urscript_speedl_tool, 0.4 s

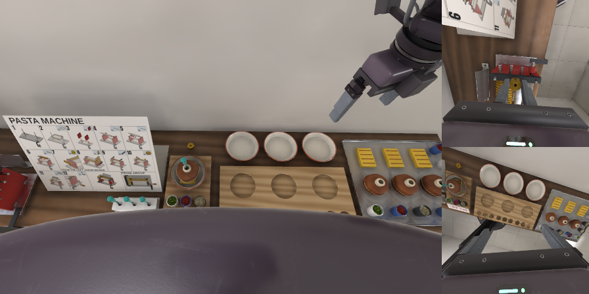R 278 334 259, 0 100 0, 94 0 34, 110. L -729 613 197, 0 100 0, -2 0 -100, 24. Base. Head 0 63. Camera 771, 0 89 45, 100 0 0

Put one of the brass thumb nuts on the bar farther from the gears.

speedl(in_tool([0.001, -0.001, 0.000, 0.00, 0.00, 0.00]), a=5) # right
rq_move(0) # right
speedl(in_tool([0.005, 0.001, 0.007, 0.00, 0.00, 0.00]), a=5) # left
rq_move(255) # left
set_base([0.000, 0.000, 0.000])
set_head([0.00, 0.00])
